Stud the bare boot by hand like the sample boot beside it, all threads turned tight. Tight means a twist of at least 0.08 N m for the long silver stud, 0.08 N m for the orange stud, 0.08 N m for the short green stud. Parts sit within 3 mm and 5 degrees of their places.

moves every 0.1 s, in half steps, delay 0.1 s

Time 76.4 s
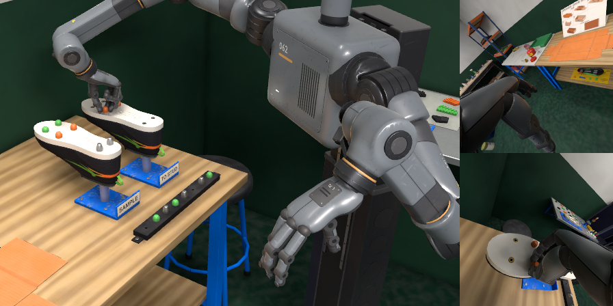C529 R420698659499600501591500541009t517533624i525558624m506559624r487542557e470609668 L532652436501600501590499544096t517513622i529394623m506393625r482393621e609666477

R506502501498618500500
R506504499498620500500
R506504499498620500500
R506504499498620500500
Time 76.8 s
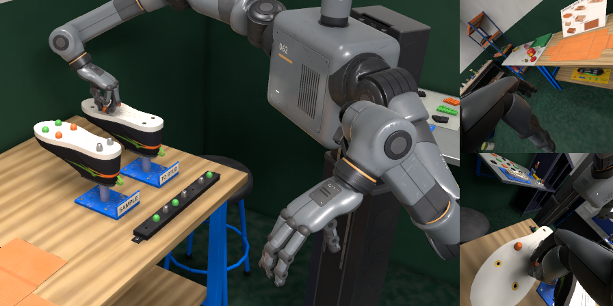C529 R421698659500600501583501445009t517533624i524558624m506559624r487542557e474613674 L532652437501600501590499544096t517513622i529394623m506393625r482393621e609666477

R506504497498620500500e556478554
R504504498498620500500
R504504498498620500500t501511497i500497499m500496499
R502502496498614502500t500504499i500499499m500498499
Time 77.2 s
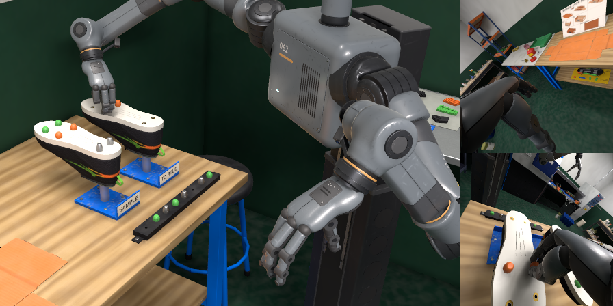C529 R421697659501600501521501402009t516533624i524558624m506560625r487542557e487608685 L533652437500600501590499544096t517513622i529394623m506393625r482393621e609666477

R502498498498592502500t500499500i500501500m500500499
R502496500498520502500t501499500i500501500m500501500
R500494500500442502500t501498500i500502500m500501500
R498494500500398500500t500497500i500503500m500501500
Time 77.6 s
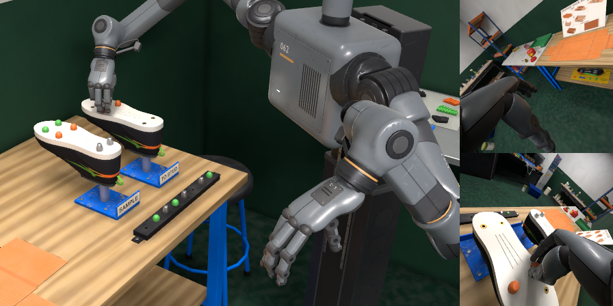C529 R422696659500600501514501401013t517531624i525560624m506562625r487542557e491606688 L533652437500600501590499544096t517513622i529394623m506393625r482393621e609666477

R496494502500382500500t500495499i501506500m500504499r500499501e422530448
R498494502500380500500t500497500m500504500r500499505
R498494502502380500500i500504500r500498506
R500498502502378500500r500499506
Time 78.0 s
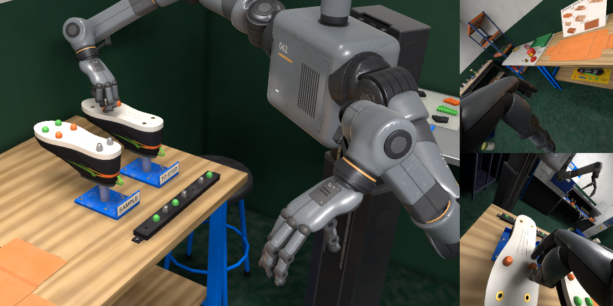C529 R421696659500600500579500438021t516527624i525565624m506565625r487541561e476612677 L532652437501600501590499544096t517513622i529394623m506393625r482393621e609666477

R498498500502378502500r500500505
R496498500502378502500
R496498500502376500500r500500502e485476475
R496498500502378500500
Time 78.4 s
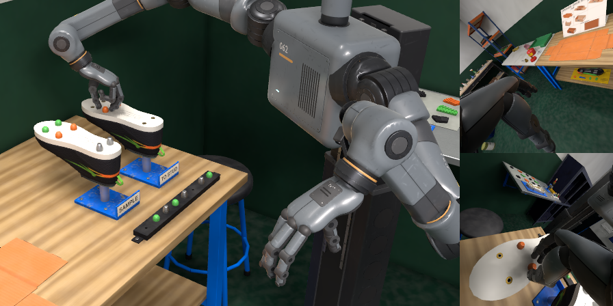C529 R421696659500600500597501523022t516527624i525566624m506566625r487540566e471610670 L532652437501600501590499544096t517513622i529394623m506393625r482393621e609666477

R496498500502380500500
R498498500502380502500
R498500498500378502500e531464527
R498500496500378500500
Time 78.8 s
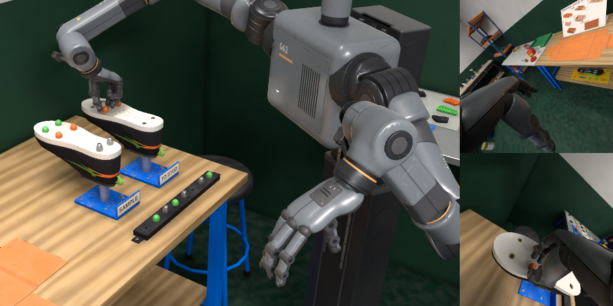C529 R420696659500600499543501590022t516527624i525566624m506566625r487540566e475603673 L532652436501600501590499544096t517513622i529394623m506393625r482393621e609666477

R500498496502378500500
R502500498502380500500
R502502498500380500500
R502506498500382500500
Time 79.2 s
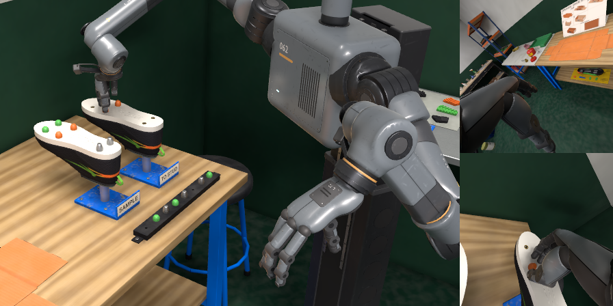C529 R420696659501600500446501584022t516527624i525566624m506566625r487540566e489600684 L532652436501600501590499544096t517513622i529394623m506393625r482393621e609666477

R502508498500382502500t500504500i500499501m500497500
R502508498498388502500t500506500i500496501m500495500e589510545
R504506500498402500500t500506500i500495500m500495500
R502504500498440500500t500506500i499493500m500494500
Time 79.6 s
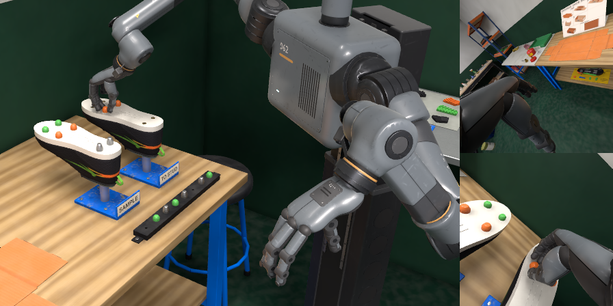C529 R421697658501600501403501523013t516532624i525562625m506562625r487540566e506602693 L533652437501600501590499544096t517513622i529394623m506393625r482393621e609666477

R498500502498480502500t500501500i499493500m500499500
Ri499494499
Rt501506498i500498499m500497499
R500502500500508498500t501512497i500498498m500495498r500500498
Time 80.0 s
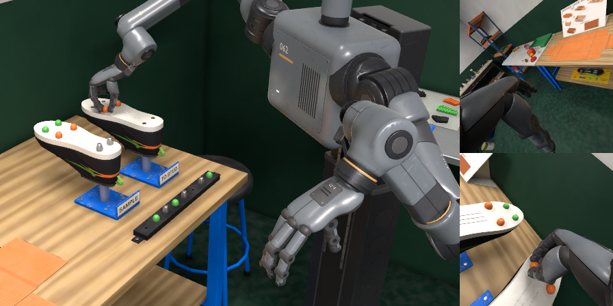C529 R420697658500600500402500520011t516532624i524558625m506561625r487540566e508602694 L532652436501600501590499544096t517513622i529394623m506393625r482393621e609666477

R500502500500542498500t501514496i500497498m500494497r500500497
R498504500500580500500t501512497m500494498
R496504502500606500500i500495499r500500497
R496502502500618500500t502513496i500494498m500493497r500500497
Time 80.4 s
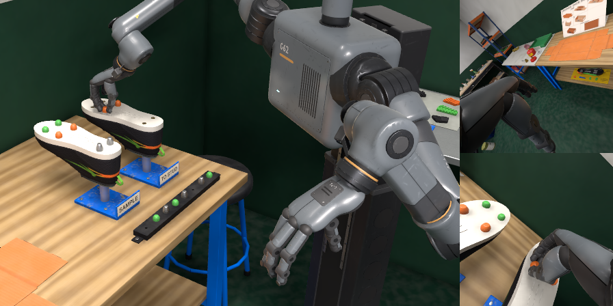C529 R420698658500600499424501565010t516534624i525559624m506560625r487540563e497601689 L533652436500600501590499544096t517513622i529394623m506393625r482393621e609666477

R496502504500620500500t502514496e405496438
R498504504500620500500t502515495m500492497r500500497
R500502504502622500500
R500502504500622498500r500501497
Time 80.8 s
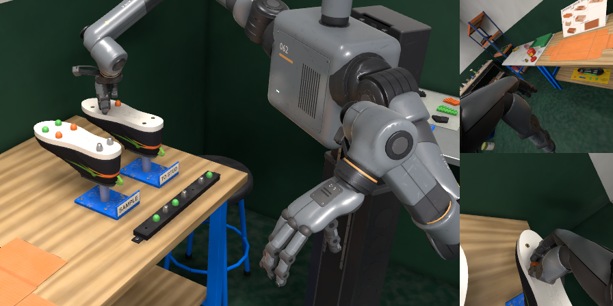C529 R420698659499600500514500599009t516534624i525559624m506560625r487540559e479601677 L533652436500600501590499544096t517513622i529394623m506393625r482393621e609666477

R502504504500620498500
R502504504500622498500e462530462
R504502504498620500500r500501499
R506502503498618500500
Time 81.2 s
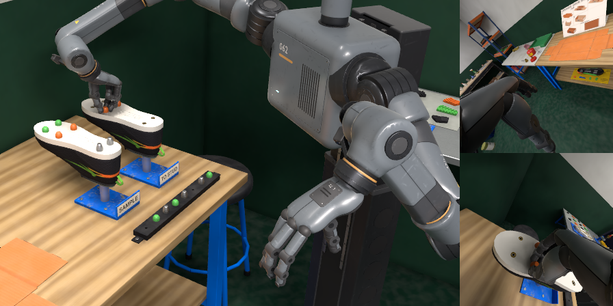C529 R420698659499600500580500560009t517534624i525558624m506560625r487541557e471608669 L532652436501600501590499544096t517513622i529394623m506393625r482393621e609666477

R506504501498620500500
R506504501498620500500e503526512
R506504499498622500500
R506504499498620500500
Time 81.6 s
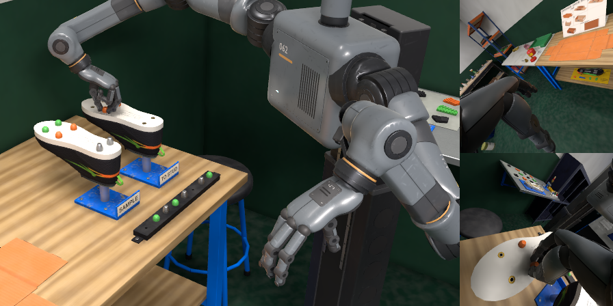C529 R421698659499600501597501476009t517533624i524558624m506559625r487542557e472613671 L532652437501600501590499544096t517513622i529394623m506393625r482393621e609666477

R506504499498620500500
R504504498498620500500
R504504498498622500500
R504504498498620500500t501512497i500497499m500495498r500501499
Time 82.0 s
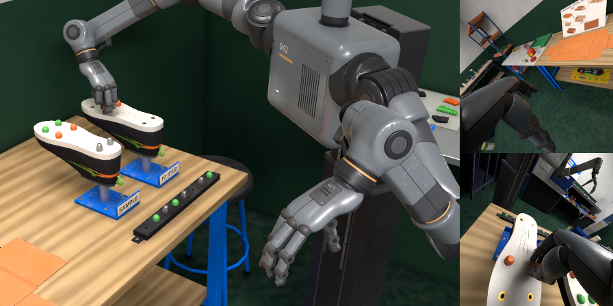C529 R421697659501600501531501405009t516533624i524558624m506559625r487542557e483610682 L532652437501600501590499544096t517513622i529394623m506393625r482393621e609666477

R502502498498614502500t501504499i500499500m500498499r500501500
R502500498498592502500t500499500i500501500m500500499r500499500
R502496500498520502500t501499500i500501500m500501500r500499501
R500494502498442500500t501498500i500502500m500501500
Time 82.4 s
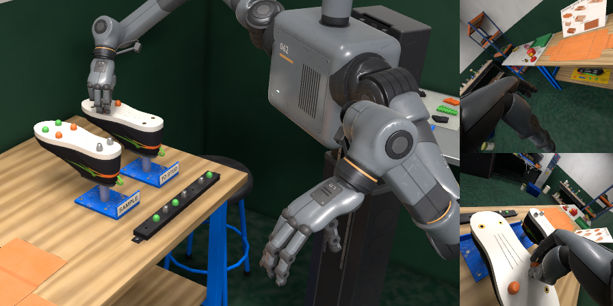C529 R422697659500600501489501401012t516531624i525558624m506562625r487542557e494605689 L533652437500600501590499544096t517513622i529394623m506393625r482393621e609666477

R496494502500400500500t500497500i500503500m500501500e431528461
R496494502500384500500t500495500i501506500m500505500r500500501
R496494500500378502500t500497500r500499505
R500496502502380500500i500504501r500499505
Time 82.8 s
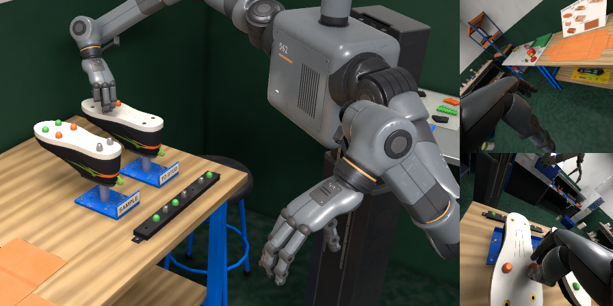C529 R421696659500600500572500431021t516527624i525564624m506566625r487541560e480611680 L532652437501600501590499544096t517513622i529394623m506393625r482393621e609666477

R498496502502380500500t501500500r500499506e448506443
R496498500502380500500r500499505
R496498500502378502500i500501500
R496500500502378500500r500500502
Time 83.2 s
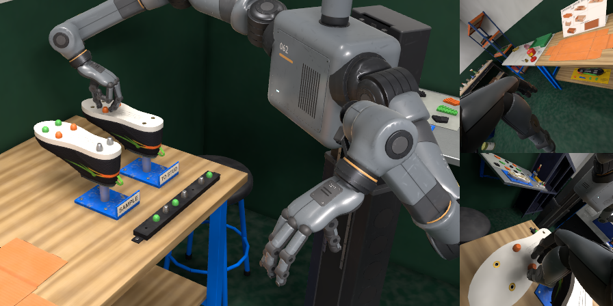C529 R421696659500600500600500501022t517527624i525566625m506566625r487540566e471611670 L532652436501600501590499544096t517513622i529394623m506393625r482393621e609666477

R496498500502378500500
R498498500502378500500
R498498498500378502500
R498498498500378500500e531466527
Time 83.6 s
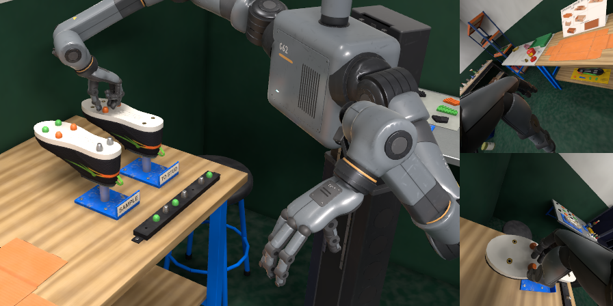C529 R420696659500600500562500579022t517527624i525566625m506566625r487540566e473605671 L532652436501600501590499544096t517513622i529394623m506393625r482393621e609666477

R498498498502380500500
R498500496500382500500
R500502496500382500500
R502502498500380502500
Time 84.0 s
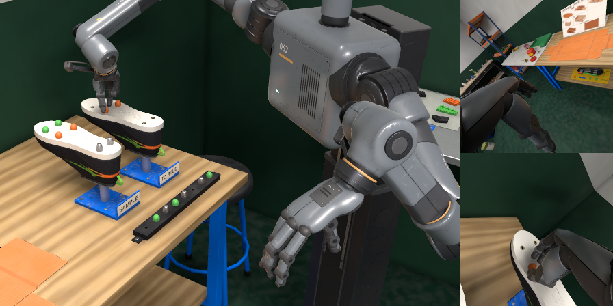C529 R420696659501600500466500594022t517527624i525566625m506566625r487540566e484601681 L532652436501600501590499544096t517513622i529394623m506393625r482393621e609666477

R502504498500380502500
R504508498500382500500t500504500i500496500m500496500
R504508498500388500500t500506500i499494500m500494500
R504508500498402500500t500506500m500494500e567506529
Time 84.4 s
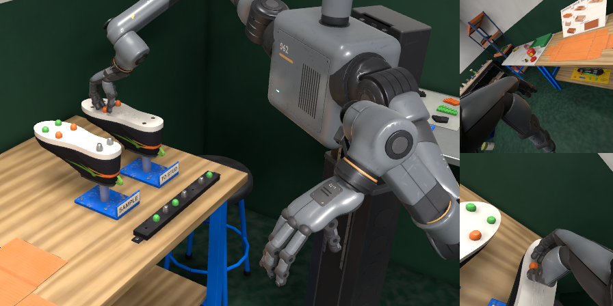C529 R421697658501600501407501536014t517531624i525562625m506562625r487540566e502601692 L533652437501600501590499544096t517513622i529394623m506393625r482393621e609666477

R500504500498442502500t500506500i499494500m500494500e542506518
R498500502498480502500t500506500i499494500m500499500
Rt500504499i500498499m500498499
Rt500508497i500497498m500496498r500500498
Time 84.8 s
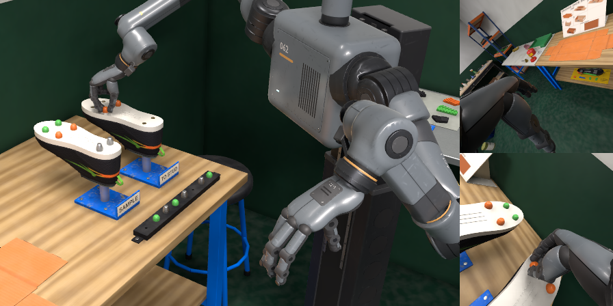C529 R421697658500600500402500520010t517533625i525559625m506561625r487540566e508602694 L533652437500600501590499544096t517513622i529394623m506393625r482393621e609666477

R500502500498508500500t501510496i500497498m500495497r500500497
R498502500498542500500
R496504500500580498500t501511497i500495499m500494498r500500497
R496502502500606500500t501511497m500493498r500500497
